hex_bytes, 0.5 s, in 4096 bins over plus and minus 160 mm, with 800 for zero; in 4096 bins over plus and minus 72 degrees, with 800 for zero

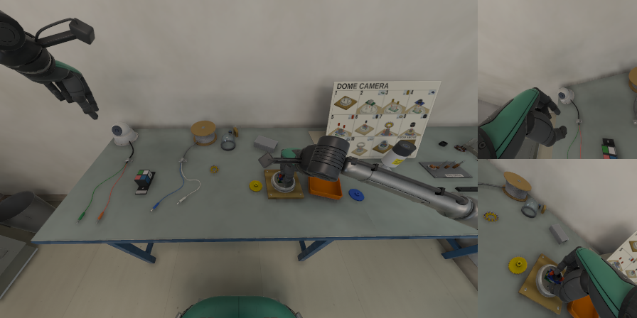R 140 398 294, 0 100 1, 0 -1 100, 8, tips 15 31 125, 15 65 126, 6 44 74, -10 41 66, -21 39 59. L -383 222 378, 0 100 0, 49 0 -87, 14, tips 15 -26 125, 15 -67 126, 6 -43 75, -10 -40 66, -22 -39 60. Base. Head 0 32. Camera 1176, 0 74 68, 100 0 0

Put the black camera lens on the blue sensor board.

7ED80B7AB7FF800807E7F7FF7D27FA8027EE7F0800800800800800800800800800800800800800800800DB2800800800800800800800800800800800800800800800800800800800800
